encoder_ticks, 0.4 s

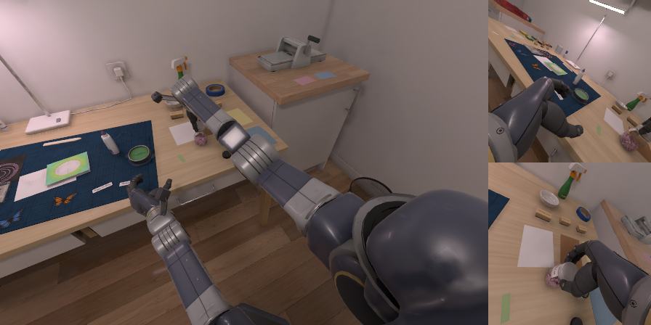R joints -3 78 -27 22 2 -67 43, 774 -171 96, 4 1 -100, 89 -45 3, 37, tips 15 20 124, 24 69 125, 6 74 125, -10 43 56, -22 42 51. L joints -92 59 108 94 -49 4 65, 574 36 80, 86 -41 -31, -47 -87 -14, 72, tips 15 -3 124, 24 -91 125, 6 -91 125, -10 -40 66, -22 -40 59. Torso joints 454. Camera 104 -37 566, 61 -32 -72, -46 -89 0
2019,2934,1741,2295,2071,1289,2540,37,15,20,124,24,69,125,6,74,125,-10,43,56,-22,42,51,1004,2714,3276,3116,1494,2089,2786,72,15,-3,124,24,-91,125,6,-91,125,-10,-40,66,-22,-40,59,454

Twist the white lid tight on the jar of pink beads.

2018,2931,1741,2292,2070,1291,2542,23,16,22,124,24,68,125,6,73,125,-10,44,55,-21,41,51,1005,2714,3275,3116,1494,2088,2785,73,15,-3,124,24,-91,125,6,-91,125,-10,-40,65,-21,-40,59,454
